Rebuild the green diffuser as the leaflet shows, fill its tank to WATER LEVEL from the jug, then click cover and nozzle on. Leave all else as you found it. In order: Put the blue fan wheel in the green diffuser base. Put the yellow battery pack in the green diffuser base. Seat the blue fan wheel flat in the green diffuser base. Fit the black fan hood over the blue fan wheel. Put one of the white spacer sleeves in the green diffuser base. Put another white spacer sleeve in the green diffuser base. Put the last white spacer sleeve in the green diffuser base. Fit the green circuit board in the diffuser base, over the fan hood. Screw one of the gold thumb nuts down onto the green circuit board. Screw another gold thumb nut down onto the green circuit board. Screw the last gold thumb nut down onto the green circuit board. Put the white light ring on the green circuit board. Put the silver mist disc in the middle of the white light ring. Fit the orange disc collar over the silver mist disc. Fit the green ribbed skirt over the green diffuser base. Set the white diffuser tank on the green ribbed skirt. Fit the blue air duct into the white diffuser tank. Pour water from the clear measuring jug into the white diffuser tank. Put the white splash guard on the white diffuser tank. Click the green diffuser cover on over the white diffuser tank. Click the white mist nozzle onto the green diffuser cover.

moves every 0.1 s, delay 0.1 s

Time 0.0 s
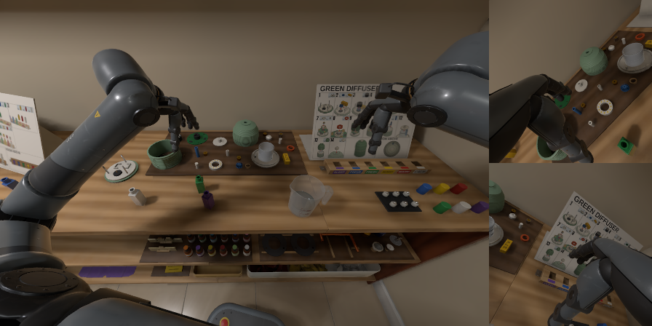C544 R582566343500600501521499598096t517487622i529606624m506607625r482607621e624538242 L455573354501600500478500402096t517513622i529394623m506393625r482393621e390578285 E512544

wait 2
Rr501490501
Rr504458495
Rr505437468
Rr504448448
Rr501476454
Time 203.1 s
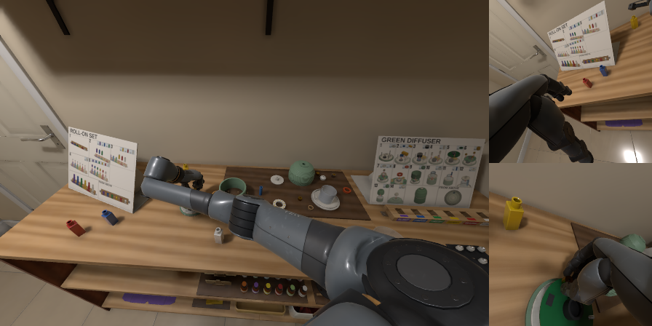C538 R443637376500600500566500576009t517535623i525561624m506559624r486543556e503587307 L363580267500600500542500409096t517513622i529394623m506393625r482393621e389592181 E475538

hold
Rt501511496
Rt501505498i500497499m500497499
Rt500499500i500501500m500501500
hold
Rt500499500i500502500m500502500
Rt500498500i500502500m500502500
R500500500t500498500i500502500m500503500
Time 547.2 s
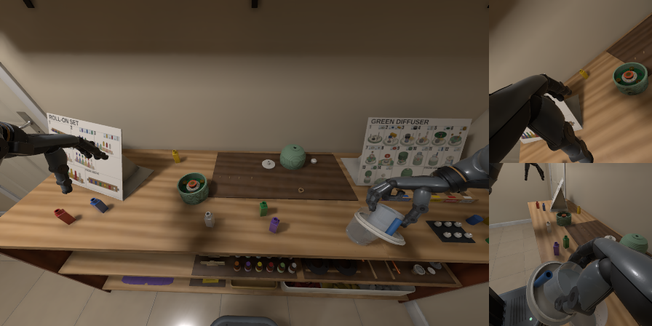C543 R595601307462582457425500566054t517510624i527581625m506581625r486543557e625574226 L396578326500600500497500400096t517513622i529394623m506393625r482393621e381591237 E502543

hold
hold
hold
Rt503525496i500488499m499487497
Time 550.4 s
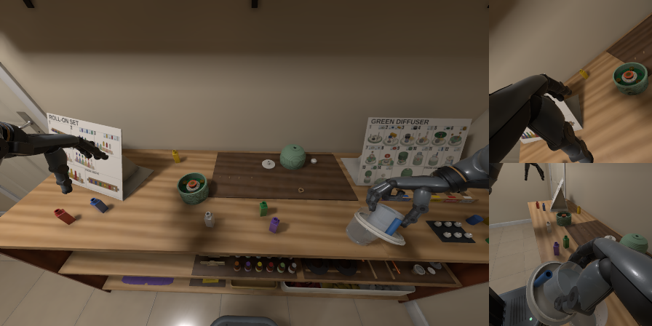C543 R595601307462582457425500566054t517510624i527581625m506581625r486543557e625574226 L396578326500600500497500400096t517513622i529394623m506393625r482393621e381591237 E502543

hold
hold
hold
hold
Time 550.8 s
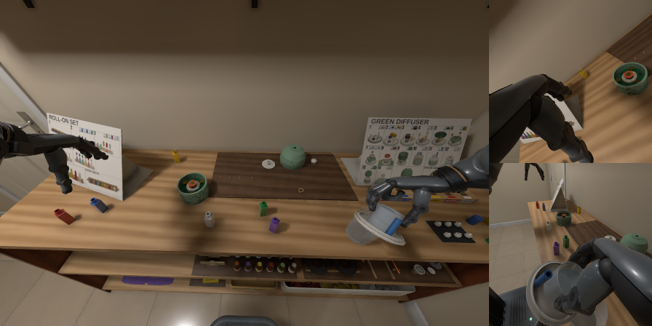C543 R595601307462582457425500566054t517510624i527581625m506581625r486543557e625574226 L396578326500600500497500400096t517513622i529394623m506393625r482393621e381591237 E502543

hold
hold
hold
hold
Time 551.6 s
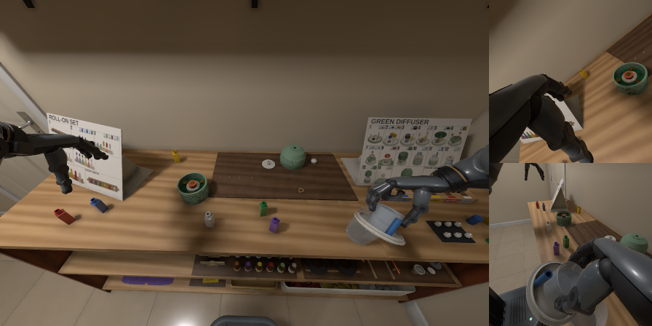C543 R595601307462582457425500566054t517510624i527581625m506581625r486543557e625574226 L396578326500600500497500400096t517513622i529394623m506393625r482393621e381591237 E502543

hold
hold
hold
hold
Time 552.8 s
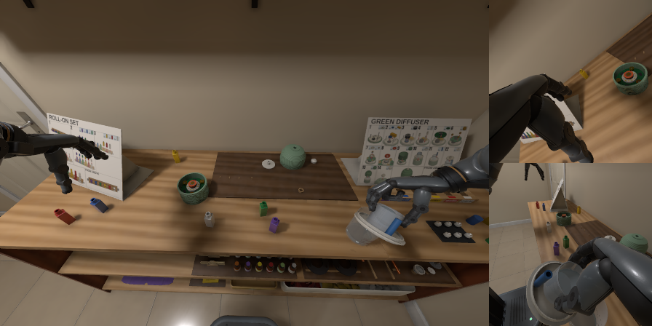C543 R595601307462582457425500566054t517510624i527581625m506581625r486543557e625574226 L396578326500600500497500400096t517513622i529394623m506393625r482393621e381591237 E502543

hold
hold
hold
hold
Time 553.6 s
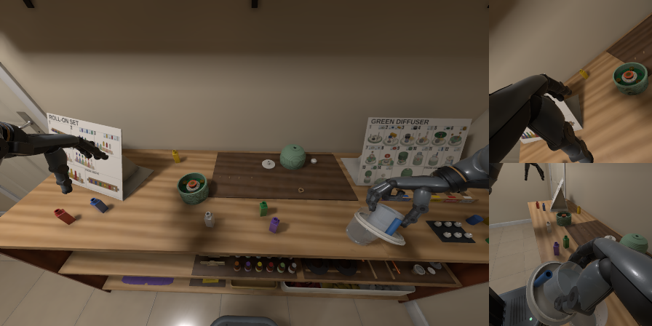C543 R595601307462582457425500566054t517510624i527581625m506581625r486543557e625574226 L396578326500600500497500400096t517513622i529394623m506393625r482393621e381591237 E502543

hold
hold
hold
hold
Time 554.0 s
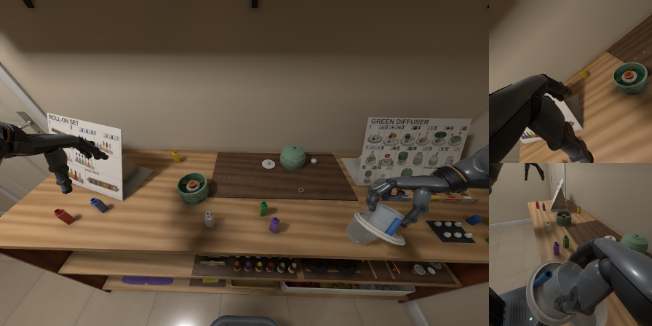C543 R595601307462582457425500566054t517510624i527581625m506581625r486543557e625574226 L396578326500600500497500400096t517513622i529394623m506393625r482393621e381591237 E502543

hold
hold
hold
hold
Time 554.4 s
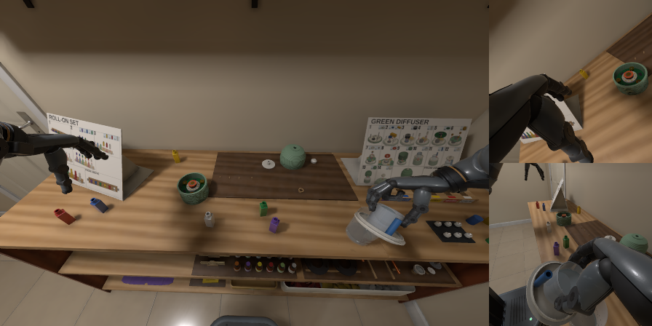C543 R595601307462582457425500566054t517510624i527581625m506581625r486543557e625574226 L396578326500600500497500400096t517513622i529394623m506393625r482393621e381591237 E502543

hold
hold
hold
hold
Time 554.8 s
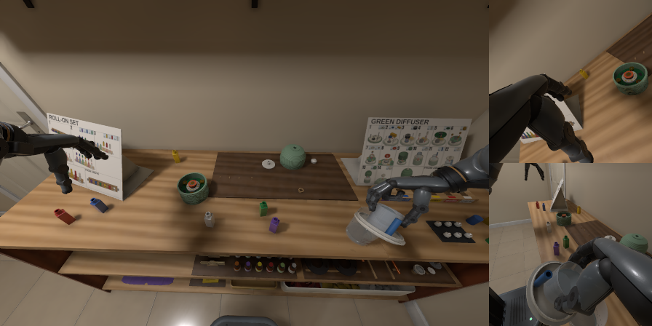C543 R595601307462582457425500566054t517510624i527581625m506581625r486543557e625574226 L396578326500600500497500400096t517513622i529394623m506393625r482393621e381591237 E502543

hold
hold
R501499500499500501500
R501499501498500501500
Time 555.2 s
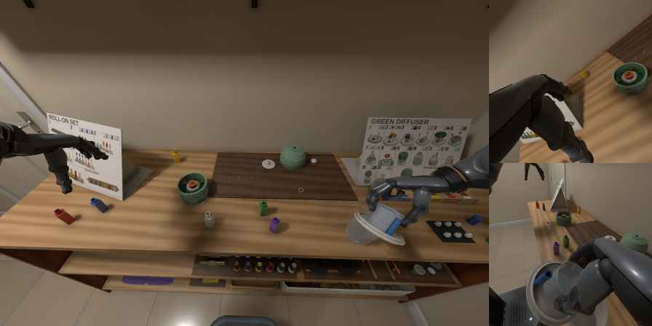C543 R595601307462582457425500566054t517510624i527581625m506581625r486543557e625574226 L396578326500600500497500400096t517513622i529394623m506393625r482393621e381591237 E502543

R500499501498500501500
hold
R500499500499500501500
R500499499499500501500t502525496i500488499m499487498
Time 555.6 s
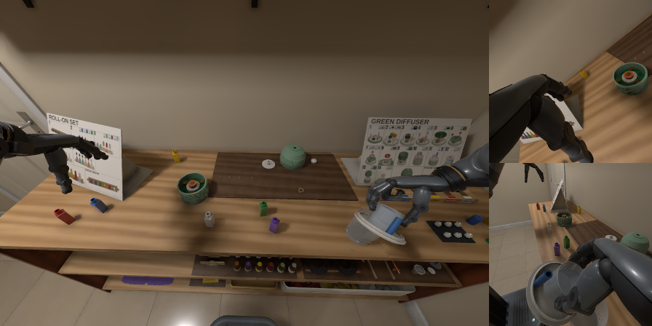C543 R595600307460580455425500566054t517510624i527581625m506581625r486543557e625574227 L396578326500600500497500400096t517513622i529394623m506393625r482393621e381591237 E502543

R500499500499500501500i500488499m499487498
Ri500488498m499487497
Ri500488498m499487497
Ri500488498m499487497
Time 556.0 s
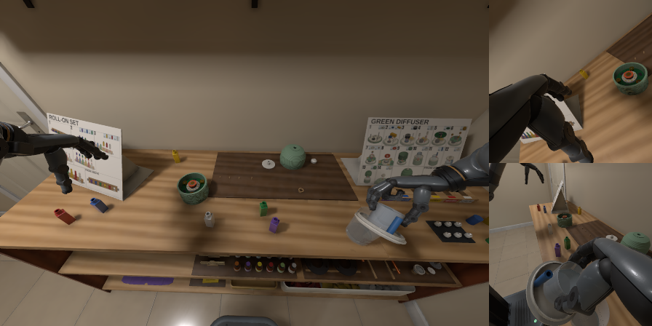C543 R595600307460579454425500566054t517510624i527581625m506581625r486543557e625574228 L396578326500600500497500400096t517513622i529394623m506393625r482393621e381590237 E502543

Ri500488499m499487497
hold
hold
hold
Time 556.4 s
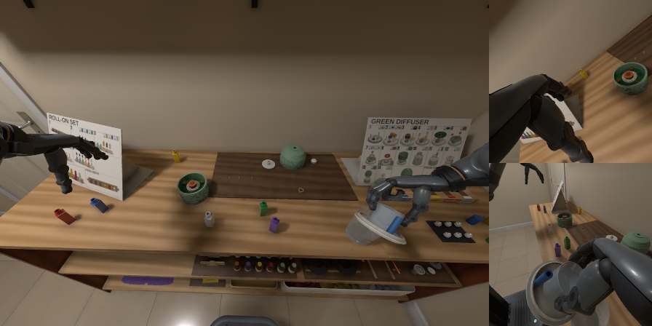C543 R595600307460579454425500566054t517510624i527581625m506581625r486543557e625574228 L396578326500600500497500400096t517513622i529394623m506393625r482393621e381591237 E502543

hold
hold
hold
hold
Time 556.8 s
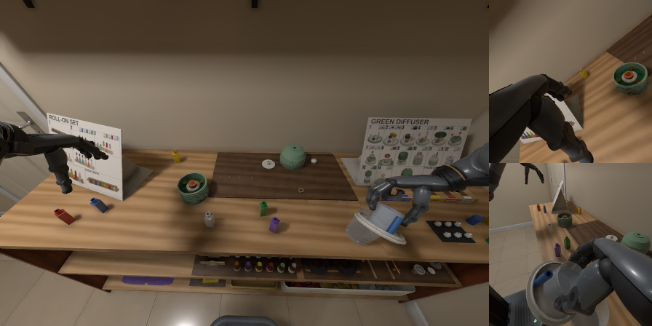C543 R595600307460579454425500566054t517510624i527581625m506581625r486543557e625574228 L396578326500600500497500400096t517513622i529394623m506393625r482393621e381591237 E502543

hold
hold
Rt501525496i500488499m499487497
Ri500488499m499487497
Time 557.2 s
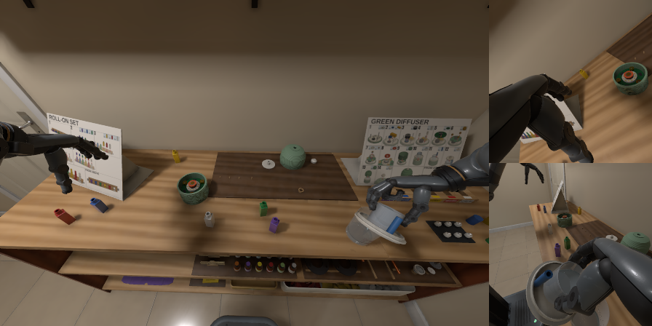C543 R595600307460579454425500566054t517510624i527581625m506581625r486543557e625574228 L396578326500600500497500400096t517513622i529394623m506393625r482393621e381591237 E502543

Ri500488499m499487497
Rt502525496i500488498m499487497
Ri500488498m499487497
Ri500488498m499487497
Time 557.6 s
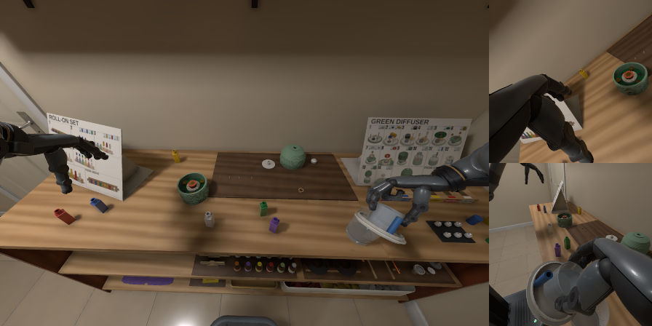C543 R595600307460579454425500566054t516510624i527581625m506581625r486543557e625574228 L396578326500600500497500400096t517513622i529394623m506393625r482393621e381591237 E502543

Ri500488499m499487497
Rt503525496i500488499m499487497
Ri500488499m499487497
Ri500488499m499487497
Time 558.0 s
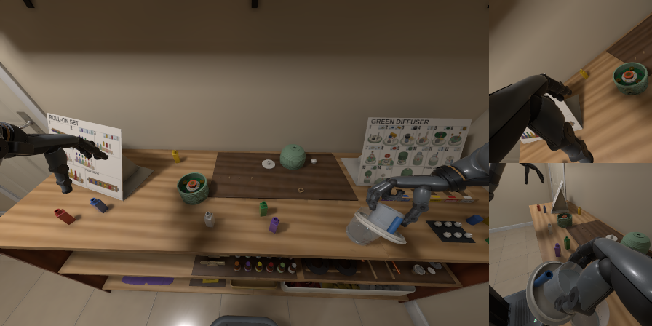C543 R595600307460579454425500566054t517510624i527581625m506581625r486543557e625574228 L396578326500600500497500400096t517513622i529394623m506393625r482393621e381591237 E502543

hold
hold
hold
hold
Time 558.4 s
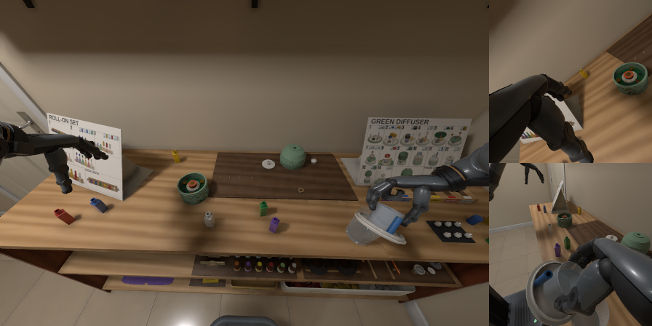C543 R595600307460579454425500566054t517510624i527581625m506581625r486543557e625574228 L396578326500600500497500400096t517513622i529394623m506393625r482393621e381591237 E502543

hold
hold
Ri500488499m499487497
Ri500488499m499487497
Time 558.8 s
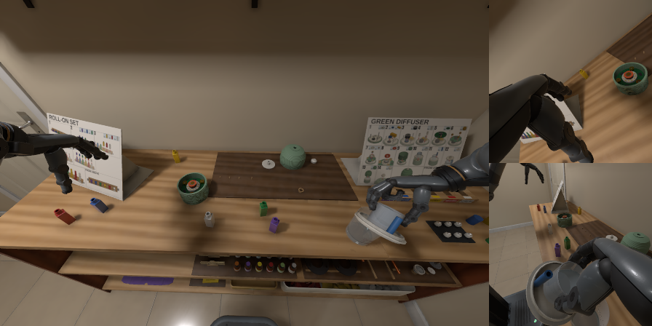C543 R595600307460579454425500566054t517510624i527581625m506581625r486543557e625574228 L396578326500600500497500400096t517513622i529394623m506393625r482393621e381591237 E502543

Ri500488499m499487497
Ri500488498m499487497
Ri500488498m499487497
Ri500488499m499487497
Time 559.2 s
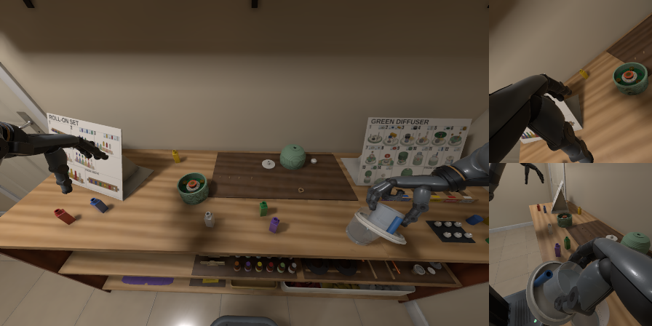C543 R595600307460579454425500566054t517510624i527581625m506581625r486543557e625574228 L396578326500600500497500400096t517513622i529394623m506393625r482393621e381591237 E502543

Ri500488499m499487497
Ri500488499m499487497
Ri500488499m499487497
Ri500488499m499487497
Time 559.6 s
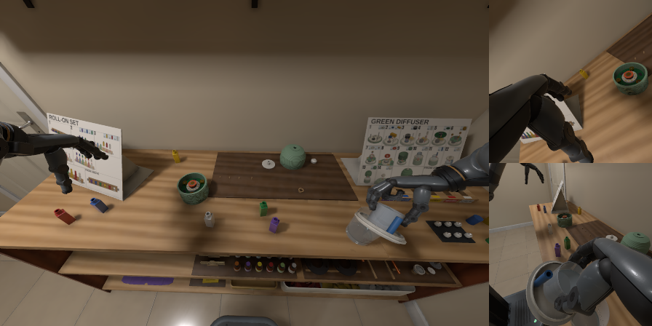C543 R595600307460579454425500566054t517510624i527581625m506581625r486543557e625574228 L396578326500600500497500400096t517513622i529394623m506393625r482393621e381591237 E502543

Ri500488499m499487497
Ri500488498m499487497
Ri500488498m499487497
Ri500488499m499487497
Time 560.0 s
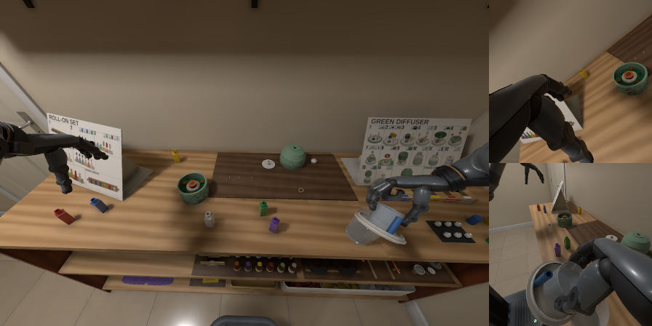C543 R595600307460579454425500566054t517510624i527581624m506581625r486543557e625574228 L396578326500600500497500400096t517513622i529394623m506393625r482393621e381591237 E502543

Ri500488499m499487497
Ri500488499m499487497
Ri500488499m499487497
Ri500488499m499487497
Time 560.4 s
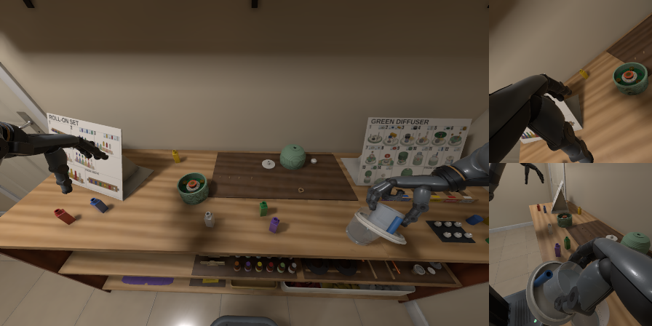C543 R595600307460579454425500566054t517510624i527581625m506581625r486543557e625574228 L396578326500600500497500400096t517513622i529394623m506393625r482393621e381591237 E502543

Ri500488499m499487497
Ri500488499m499487497
Ri500488498m499487497
Ri500488498m499487497
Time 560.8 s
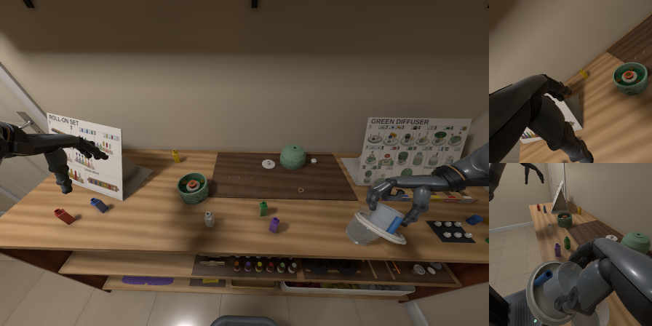C543 R595600307460579454425500566054t517510624i527581625m506581625r486543557e625574228 L396578326500600500497500400096t517513622i529394623m506393625r482393621e381591237 E502543

Ri500488499m499487497
Ri500488499m499487497
Ri500488499m499487497
Ri500488499m499487497
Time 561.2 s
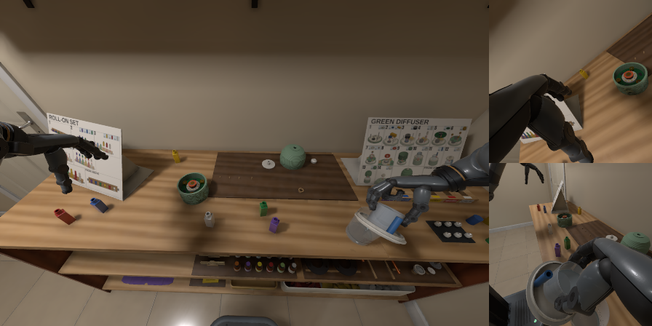C543 R595600307460579454425500566054t517510624i527581625m506581625r486543557e625574228 L396578326500600500497500400096t517513622i529394623m506393625r482393621e381591237 E502543

Ri500488499m499487497
Ri500488499m499487497
Ri500488498m499487497
Ri500488498m499487497
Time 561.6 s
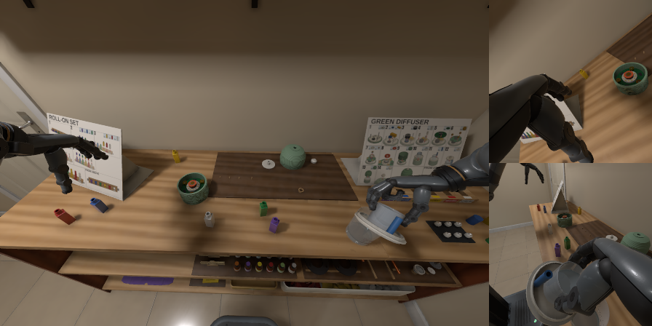C543 R595600307460579454425500566054t517510624i527581625m506581625r486543557e625574228 L396578326500600500497500400096t517513622i529394623m506393625r482393621e381591237 E502543

Ri500488499m499487497
Ri500488499m499487497
Ri500488499m499487497
Ri500488499m499487497
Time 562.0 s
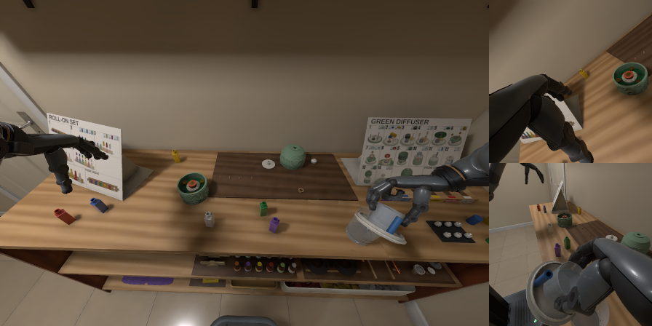C543 R595600307460579454425500566054t517510624i527581625m506581625r486543557e625574228 L396578326500600500497500400096t517513622i529394623m506393625r482393621e381591237 E502543

Ri500488499m499487497
Ri500488499m499487497
Ri500488499m499487497
Ri500488498m499487497
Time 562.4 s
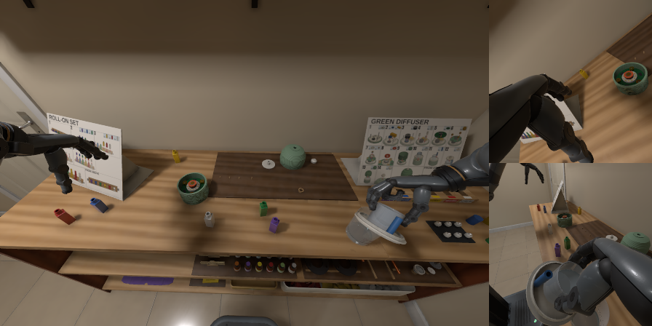C543 R595600307460579454425500566054t517510624i527581625m506581625r486543557e625574228 L396578326500600500497500400096t517513622i529394623m506393625r482393621e381591237 E502543

R500500499501500499500i500488498m499487497
R500501499503500497500i500488499m499487497
R499501499506500495500i500488499m499487497
R498502498509500492500i500488499m499487497
